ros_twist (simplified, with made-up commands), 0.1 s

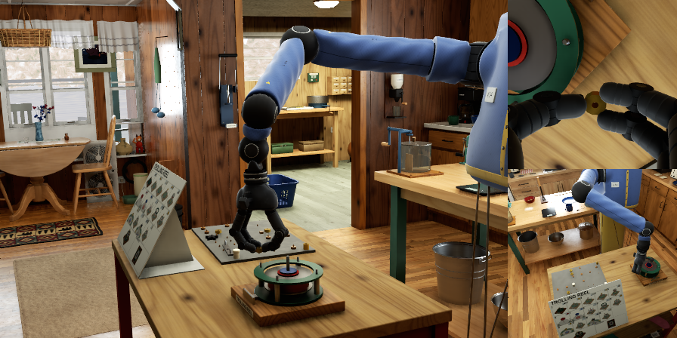R 812 5 947, -3 3 -100, 79 -61 -5, 11, tips 0 -17 158, 15 16 160, -15 16 160. Base. Camera 1013 1394 1396, -13 -98 -17, -99 14 -3

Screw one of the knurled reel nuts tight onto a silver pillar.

twist: {linear: {x: 0.020, y: 0.179, z: 0.002}, angular: {x: 0.03, y: 0.00, z: 0.40}}
gripper: {position: 0.000}
thumb: {thumb_x: 0.000, thumb_y: 0.000, thumb_z: 0.000}
index: {index_x: 0.000, index_y: 0.000, index_z: 0.000}
middle: {middle_x: 0.000, middle_y: 0.000, middle_z: 0.000}
cmd_vel: {linear: {x: 0.000, y: 0.000}, angular: {z: 0.00}}
